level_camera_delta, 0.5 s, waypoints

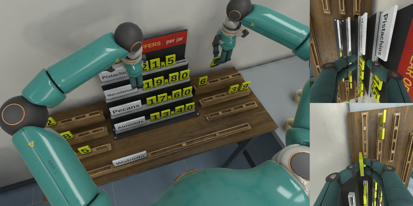R 235 587 606, -3 99 13, 30 14 -94, 3, tips 0 -10 145, 12 10 147, -12 10 146. L -92 545 473, -7 96 27, -26 -28 92, 21, tips 0 20 146, 12 -18 146, -12 -18 146. Base. Camera 803, -3 83 55, 100 4 0

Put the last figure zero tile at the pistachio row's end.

R414455480509500503497t500515493i500489495m500489495 L353533385480499495501t500500500i500499500m500500500 B500500500
